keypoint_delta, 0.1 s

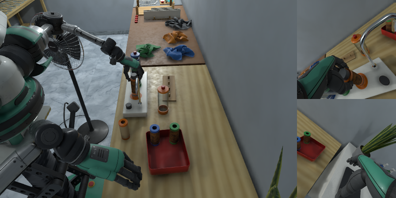R -111 502 270, 0 100 0, 100 0 0, 96, tips 15 -12 123, 21 106 124, 4 106 125, -13 107 122, -28 104 102. L -108 647 898, -1 100 1, -99 -1 -13, 36, tips 16 -22 124, 21 -74 125, 4 -74 125, -12 -69 121, -27 -71 110. Base. Camera 806, -3 66 75, 100 4 0

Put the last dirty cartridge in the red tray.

R500500500t500500500 L500500500515500502485500498t500484497i499510498m500508498r500500500l500501500 B500500500
